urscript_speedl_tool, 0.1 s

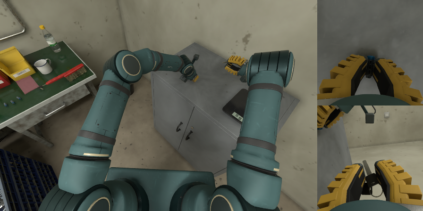R 361 485 588, -76 4 64, -5 -100 0, 17. L 200 614 615, 42 82 39, 68 0 -73, 11. Camera 642, 0 83 56, 100 0 0

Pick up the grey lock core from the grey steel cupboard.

speedl(in_tool([0.000, 0.000, 0.000, 0.00, 0.00, 0.00]), a=5) # right
rq_move(220) # right
speedl(in_tool([0.000, 0.001, -0.004, 0.00, 0.00, 0.00]), a=5) # left
rq_move(226) # left
